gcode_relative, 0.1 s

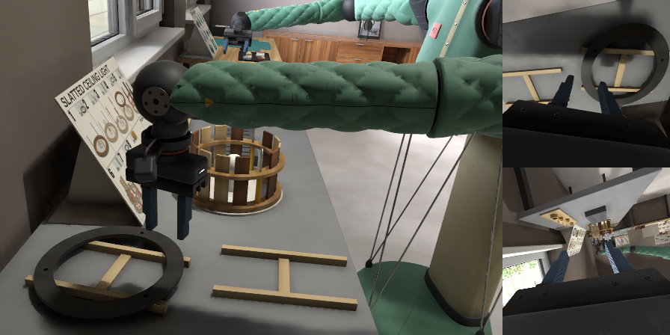R 702 -524 973, 15 89 -42, -99 17 1, 66. L 849 628 893, 0 0 -100, 90 -43 0, 45. Camera 792 1214 1259, -10 -91 -41, -99 8 8

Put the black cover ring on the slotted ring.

T2 G91 G1 X-0.4 Y0.0 Z-4.2
